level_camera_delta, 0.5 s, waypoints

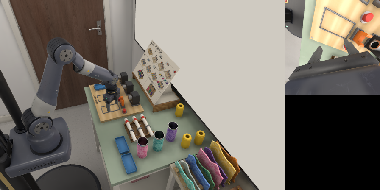R -152 886 926, -1 100 0, 47 0 88, 74. Base. Camera 977, 3 65 76, 100 -5 0

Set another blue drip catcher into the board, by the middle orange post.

R539510383500540500500 B500500500
